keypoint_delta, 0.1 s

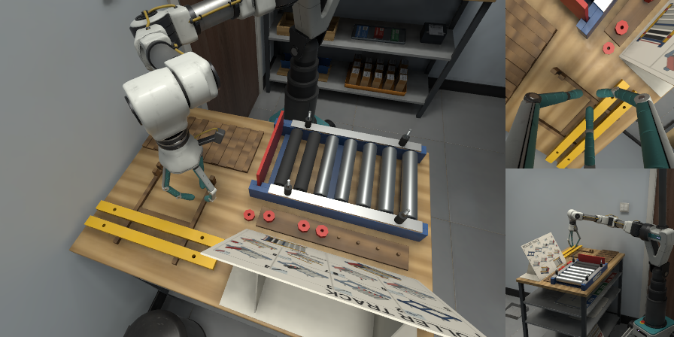R -167 558 318, 0 100 0, -14 0 -99, 30, tips 0 -21 199, 18 10 199, -19 11 199. Base. Camera 683, -6 82 57, 100 7 0

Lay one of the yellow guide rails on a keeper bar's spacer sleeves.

R435518482500500493494499503i499500500m500500500 B500500500
